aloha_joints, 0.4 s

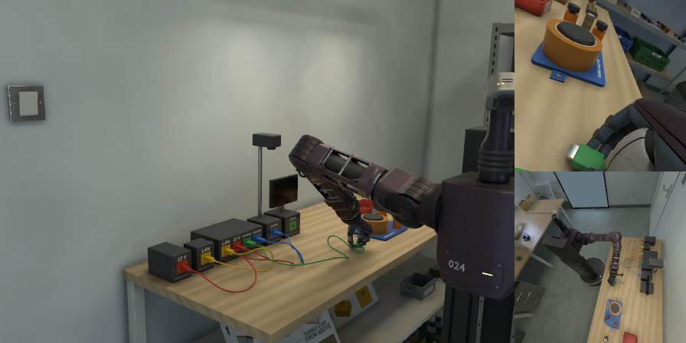R joints -22 109 -119 105 -116 -12 40, -226 -513 23, -7 -20 -98, -94 34 0, 16, tips 12 23 105, 20 51 106, 5 52 105, -9 34 52, -17 33 47. Torso joints 573. Base. Camera 1112 382 574, -69 -70 -20, -71 70 1
[-0.385, 1.897, -2.082, 1.835, -2.030, -0.214, 0.701, 0.20, 0.012, 0.023, 0.105, 0.020, 0.051, 0.106, 0.005, 0.052, 0.105, -0.009, 0.034, 0.052, -0.017, 0.033, 0.047, 0.573, 0.000, 0.000, 0.000]

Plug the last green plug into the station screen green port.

[-0.335, 2.025, -2.151, 1.769, -2.148, -0.270, 0.603, 0.02, 0.014, 0.036, 0.101, 0.019, 0.043, 0.103, 0.005, 0.047, 0.103, -0.008, 0.035, 0.049, -0.017, 0.033, 0.045, 0.572, 0.000, 0.000, 0.000]
